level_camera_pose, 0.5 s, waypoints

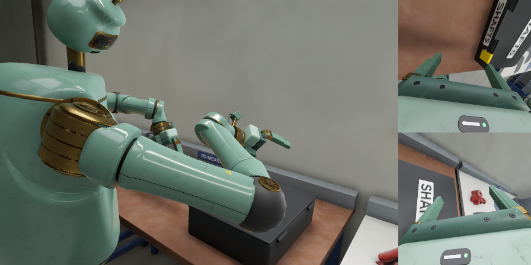R 222 248 751, 87 41 28, 49 -76 -42, 108. L -83 348 910, 34 89 -29, 68 -45 -58, 103. Base. Camera 509, 1 24 97, 100 -4 0
R556562438587541528549424458108 L479587478534589471568455442103 B500500500

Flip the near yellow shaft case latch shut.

L475582483526594478572466439110
